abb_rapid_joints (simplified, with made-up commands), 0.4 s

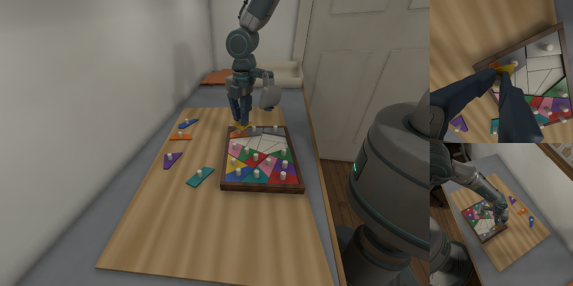R joints -10 35 113 0 32 -66, 520 85 81, -1 -1 -100, -97 23 1, 12. Torso joints 174. Base. Camera 222 606 428, 52 -62 -59, -80 -59 -8
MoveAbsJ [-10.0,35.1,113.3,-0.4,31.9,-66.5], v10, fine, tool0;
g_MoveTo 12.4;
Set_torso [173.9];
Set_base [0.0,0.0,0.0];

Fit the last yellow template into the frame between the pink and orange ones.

MoveAbsJ [-14.4,34.2,116.2,0.8,30.8,-81.3], v150, fine, tool0;
g_MoveTo 8.5;
Set_base [0.2,-0.2,0.0];
